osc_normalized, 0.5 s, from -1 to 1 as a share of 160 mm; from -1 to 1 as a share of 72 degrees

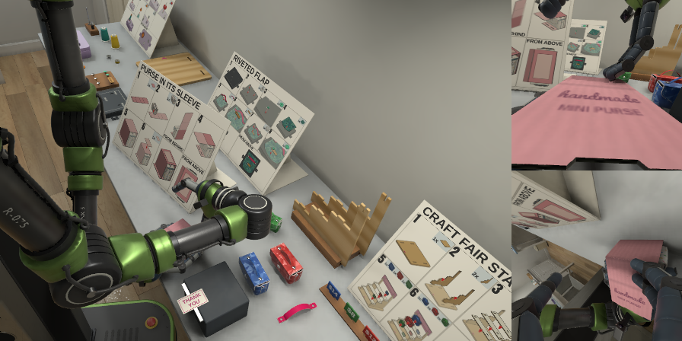R 310 82 980, -53 39 -75, 37 -69 -62, 99, tips 0 -59 146, 12 55 147, -12 58 147. L 295 40 899, 80 60 -7, 60 -80 0, 88, tips 0 52 145, 12 -53 146, -12 -53 147. Base. Camera 325 -553 1725, 17 71 -69, 98 -15 9

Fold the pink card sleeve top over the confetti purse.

[-0.005, 0.002, 0.005, 0.000, 0.000, 0.000, -0.65, 0.000, 0.000, 0.000, 0.000, 0.014, 0.001, 0.000, 0.000, 0.000, 0.000, 0.000, 0.000, 0.000, 0.000, 0.000, -0.76, 0.000, 0.128, -0.001, 0.000, -0.104, 0.003, 0.000, -0.113, 0.000, 0.000, 0.000, 0.000]
